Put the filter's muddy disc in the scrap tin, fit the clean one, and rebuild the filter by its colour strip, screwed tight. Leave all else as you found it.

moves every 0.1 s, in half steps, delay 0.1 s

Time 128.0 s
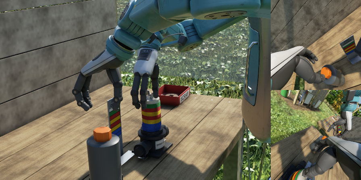C517 R508584494500600500459500409076t519497624i521588625m504589625e545556579 L481573456500600500595500470052t515487624i521420626m504420625e534506383

Rt495518500
Rt494517500
Rt494517500
Rt494518500
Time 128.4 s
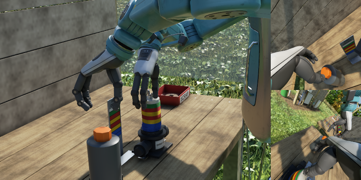C517 R508584494500600500459500409073t518501624i521588625m504589625e545556579 L481573456500600500595500470052t515487624i521420626m504420625e534506383

Rt493518500
R491498498t493519500
R485498499
R477498499t493519499
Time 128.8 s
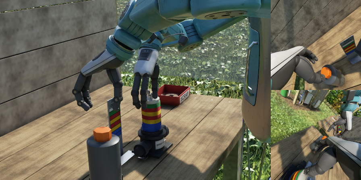C517 R508584494500600500459500409071t517502624i521588625m504589625e545556579 L481573456500600500595500470052t515487624i521420626m504420625e534506383

R469498497
R464498494t491519499
R464498494t488520499
R470498494t484521499
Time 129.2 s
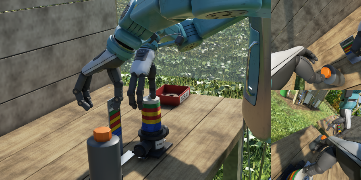C517 R505584494501600500459501409072t523501624i521588625m504589625e544555577 L481573456500600500595500470052t515487624i521420626m504420625e534506383

Rt483523499
Rt481524498
Rt480521498
Rt478521497
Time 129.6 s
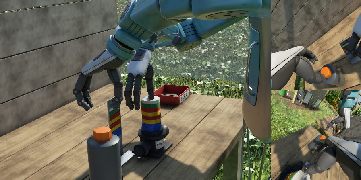C517 R504584493501600500458501409070t525504624i521588625m504589625e544555576 L481573456500600500595500470052t515487624i521420626m504420625e534506383

R484500504t477521497
R492500510t475521497
R491500516t474521496
R482500518t475519496
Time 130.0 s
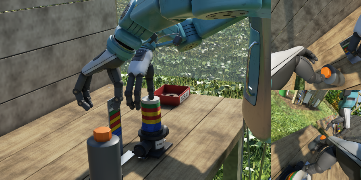C517 R505584493501600500458501409067t523507625i521588625m504589625e544555577 L481573456500600500595500470052t515487624i521420626m504420625e534506383

R469500519t475516495
R464502521t474513495
R464502521t473510495
R467502518t472507496
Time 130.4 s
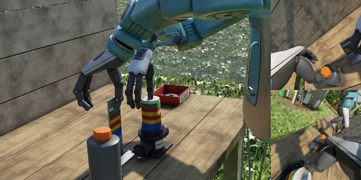C517 R504583495502600500458501409060t523513624i521588625m504589625e544555578 L481573455500600500595500470052t515487624i521420626m504420625e534506383

Rt470505496
Rt469503496
Rt468502496
Rt467501496
Rt467499496
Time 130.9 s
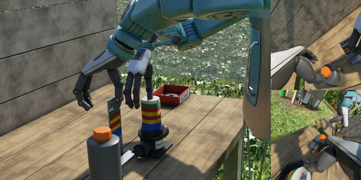C517 R504583495502600499457500410062t524512624i521588625m504589625e544555578 L481573455500600500595500470052t515487624i521420626m504420625e534506383

Rt467498496
Rt466497496
Rt466496496
Rt466495495
R490502512t465493495
R515500501t465492495
R520484500t467491494
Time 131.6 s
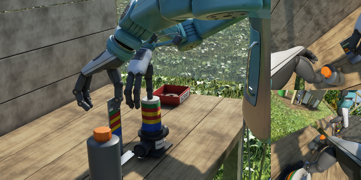C517 R505583494501600499457500410063t519510625i521588625m504589625e544555578 L481573455500600500595500470052t515487624i521420626m504420625e534506383

R512462506t472490494e489476507
R503452530t479490494
R499464560t483491495
R508480582t512499502
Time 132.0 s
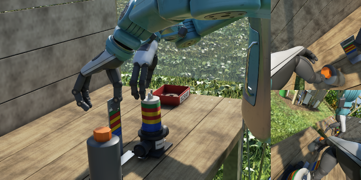C517 R508577497499600500458499409072t491502620i521588625m504589625e544553580 L481573456500600500595500470052t515487624i521420626m504420625e533506383

R514488597t522503505
R516492609t522505505
R515498611
R515506611t506502501
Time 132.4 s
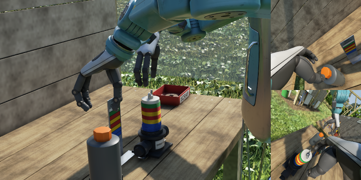C517 R510574518499600500459499409070t512503624i521588625m504589625e552551596 L481573456500600500595500470052t515487624i521420626m504420625e534506383

R514514610
R514520610
R514524610
R514528610 L500518500500498500500
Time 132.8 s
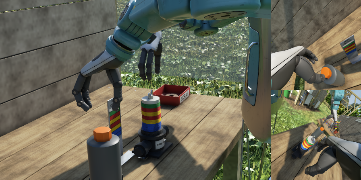C517 R513577541499600500459499409069t515504625i521588625m504589625e567549611 L481573456500600500595500470052t515487624i521420626m504420625e534506383

R512528608 L502542498500494500500
R512526600 L502556498500492500500
R510522592 L502556498500494500500
R510516570 L500550500500496502500
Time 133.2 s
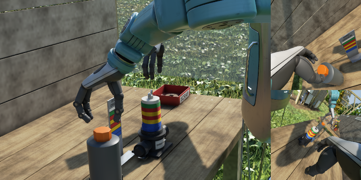C517 R516583562500600500459499409069t515504625i521588625m504589625e582545621 L481581455500600500597500474052t515487624i521420626m504420625e532509384

R506510546 L500542500
R503506522 L500528500
hold
hold
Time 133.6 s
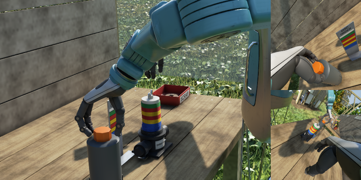C517 R517585571500600500459500409069t515504625i521588625m504589625e589543624 L481589455500600500597500475052t515487624i521420626m504420625e531514385

R500500500 Lt500499500i500501499m500501500
Lt500493500i500507499m500506500
Lt500488500i500512500m500512500
Lt500488500i500511500m500511500
Lt500490500i500510500
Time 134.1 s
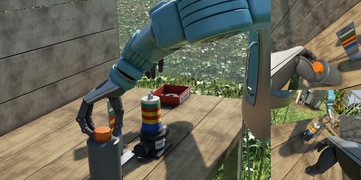C517 R517585571500600500459500409069t515504625i521588625m504589625e589543624 L481589455500600500597500475037t515480624i521428625m504427625e531514385

Lt500493499i500503499m500502499
Lt502477493i499512496m500507497
Lt503468489i499518494m500510496
Lt502475492i499515496m500509497
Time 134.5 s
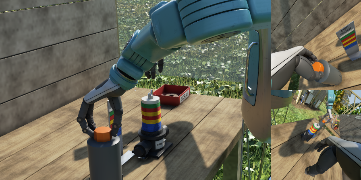C517 R517585571500600500459500409069t515504625i521588625m504589625e589543624 L481589455500600500597500475033t516477624i521430625m504428625e531514385

Lt502474492i499518495m501512497
hold
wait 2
L500478500e502482500
L503454503500498500500
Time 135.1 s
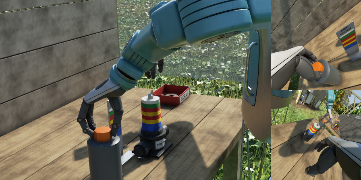C517 R517585571500600500459500409069t515504625i521588625m504589625e589543624 L481589455500600500597500475033t516477624i521430625m504428625e531514385

L507434515500488500500t502471491i500519495m500513496
L515428529500476500500t502468488i499521493m500514495
L523422546500464500500t503464486i499523492m500515495
L532420558500454500500t503462485i499524491m501516494e461444570
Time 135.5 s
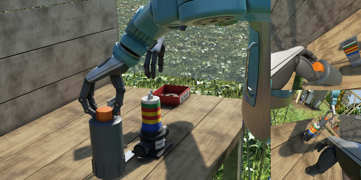C517 R517585571500600500459500409069t515504625i521588625m504589625e589543624 L483575459500600500599500487032t516477624i521431625m504428625e530508387

L535418564500448500500
L535416566500448500500
L533418566500448500500
L533418564500448500500e481442607
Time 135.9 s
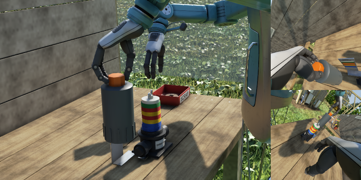C517 R517585571500600500459500409069t515504625i521588625m504589625e589543624 L490558472500600500597500523032t515477624i523432625m505428625e522497404

L535420566500446498500e496432610
L538424569500446498500e518414617
L542436577500446500500e530420624
L543450583500446500500e535442627
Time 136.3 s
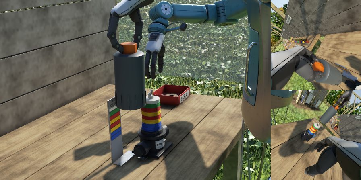C517 R517585571500600500459500409069t515504625i521588625m504589625e589543624 L498542487500600500581500559032t515477624i523432625m505428625e521482427

L546470588500446500500e531472626
L546486588500450500500e519506619
R500500500 L539508571500462500500e502534590
L527530547500474500500e495540561
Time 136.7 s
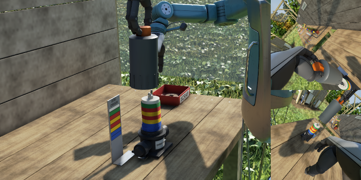C517 R517585571500600500459500409069t515504625i521588625m504589625e589543624 L507537505500600500554500584032t515477624i523432625m505428625e527476453

L511550522e482548531
L504562507500496500500e474554512
L500572500t505462485i497523492e472558502
L500576500e474562502
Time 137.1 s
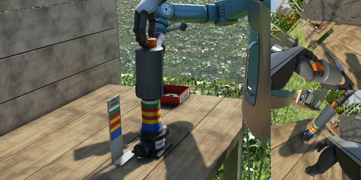C517 R517585571500600500459500409069t515504625i521588625m504589625e589543624 L510548509500600499546501589032t515477624i523432625m505428625e524486462

L500580500e474570502
Re500496500 L500580500e478570501
L500566500502500500500e483560498
L500546500e489544498
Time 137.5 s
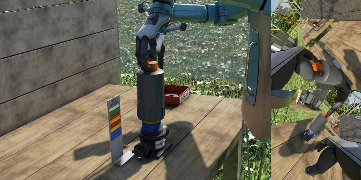C517 R517585571500600500459500409069t515504625i521588625m504589625e589543624 L510564509500600499547500588032t516477624i520431625m504429625e518500462

L500524500e496520499
hold
L500498500
hold
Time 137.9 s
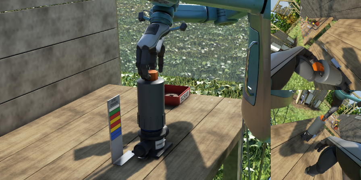C517 R517585571500600500459500409069t515504625i521588625m504589625e589542624 L510569509500600500547500589032t516477624i520431625m504429625e517506462

hold
hold
L500506500
L500514500e496522501
L500516500e496526499
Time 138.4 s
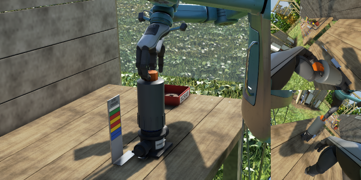C517 R517585571500600500459500409069t515504625i521588625m504589625e589542624 L510570509500600500547500589032t516477624i520431625m504429625e517506462

L500514500e496526499
hold
hold
hold
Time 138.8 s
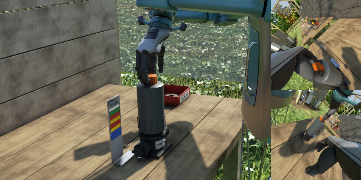C517 R517585571500600500459500409069t515504625i521588625m504589625e589543624 L509572509500600500546500589032t517477624i520431625m504429625e516511462

Lt502462485
hold
L502500500500524500500
L500500502500566500500
